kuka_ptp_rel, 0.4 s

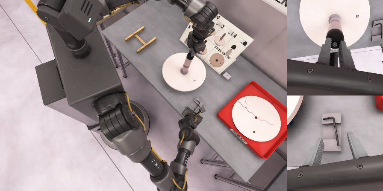R joints 16 54 -47 112 -23 -35 64, 498 -281 83, 62 31 -72, 45 -89 0, 50. L joints 103 -6 -111 66 -74 21 155, 580 3 288, 0 0 -100, -12 -99 0, 17. Torso joints 917. Base. Camera 124 -399 1086, 11 33 -94, 91 -41 -3

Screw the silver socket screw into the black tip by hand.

R: PTP_REL {A1 -0.02, A2 0.07, A3 0.02, A4 0.07, A5 -0.01, A6 0.02, A7 0.05}
L: PTP_REL {A1 0.29, A2 -0.07, A3 -0.52, A4 0.27, A5 0.59, A6 0.44, A7 5.74}
L: GRIP(0.5)
